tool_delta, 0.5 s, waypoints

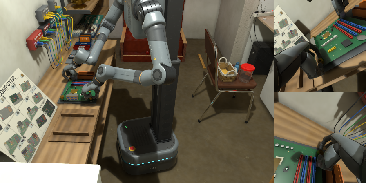R -439 843 1263, 0 100 0, -92 0 40, 7, tips 17 29 108, 25 61 109, 6 44 66, -13 40 59. L -277 841 1059, 0 100 -1, 100 0 3, 7, tips 17 -30 107, 25 -62 109, 6 -44 65, -13 -41 58. Base. Camera 872, 0 60 80, 100 0 0

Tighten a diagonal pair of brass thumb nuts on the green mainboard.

R500498500500499540502t500499500i500503500m500500502r500500500 L502499500500500540503t499502500i500497500m500500502r500500500
